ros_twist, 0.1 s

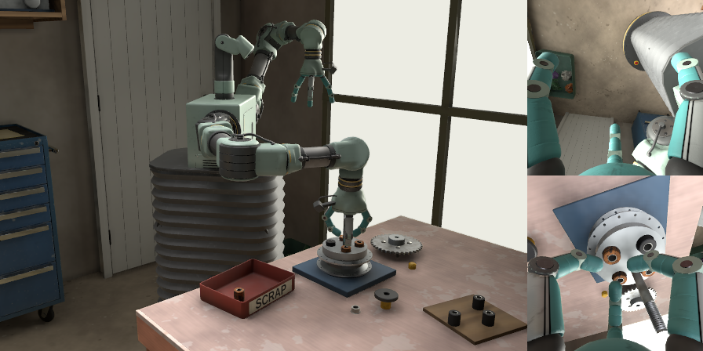R 439 -390 119, -2 17 -99, -8 98 17, 34, tips 0 -25 132, 21 12 132, -21 13 132. L 291 248 398, 0 0 -100, 0 -100 0, 142, tips 0 82 147, 71 -41 147, -71 -41 147. Base. Camera 442 -1701 636, -16 95 -26, 99 17 0

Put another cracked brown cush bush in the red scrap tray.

right_twist: {linear: {x: -0.006, y: 0.009, z: -0.070}, angular: {x: 0.00, y: 0.00, z: 0.00}}
right_gripper: {position: 0.034}
right_thumb: {thumb_x: 0.000, thumb_y: 0.000, thumb_z: 0.000}
right_index: {index_x: 0.000, index_y: 0.000, index_z: 0.000}
right_middle: {middle_x: 0.000, middle_y: 0.000, middle_z: 0.000}
left_twist: {linear: {x: 0.000, y: 0.000, z: 0.000}, angular: {x: 0.00, y: 0.00, z: 0.00}}
left_gripper: {position: 0.142}
left_thumb: {thumb_x: 0.000, thumb_y: 0.000, thumb_z: 0.000}
left_index: {index_x: 0.000, index_y: 0.000, index_z: 0.000}
left_middle: {middle_x: 0.000, middle_y: 0.000, middle_z: 0.000}
cmd_vel: {linear: {x: 0.000, y: 0.000}, angular: {z: 0.00}}
